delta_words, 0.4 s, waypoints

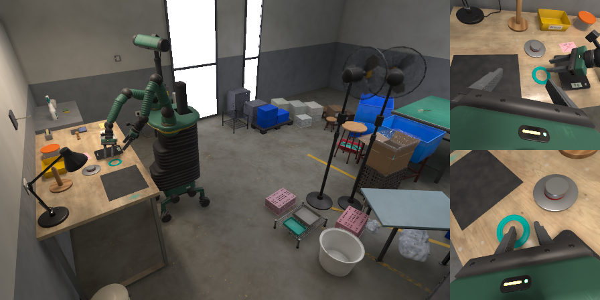R -966 1144 1742, 4 81 -59, -100 0 -7, 46. L -780 990 1667, -64 74 -22, -30 3 95, 110. Base. Camera 2080, 0 53 85, 100 0 0

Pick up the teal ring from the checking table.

R left 1 down 8 near 6 L up 1 away 1
